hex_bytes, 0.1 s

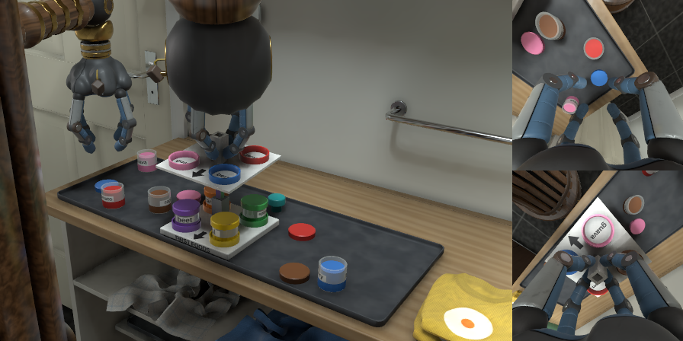R -63 393 1024, -1 100 7, 56 -5 83, 17, tips 0 -19 177, 19 0 177, 0 18 177, -18 0 177. L -321 449 1210, 0 100 0, -52 0 -85, 62, tips 0 41 179, 41 0 179, 0 -41 178, -41 0 178. Base. Camera 571, 0 39 92, 100 -1 0

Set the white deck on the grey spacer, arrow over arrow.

7F37EE82F7D581F7FFFCB800800800800800800800800800800800800800800800800800800AE4800800800800800800800800800800800800800800800
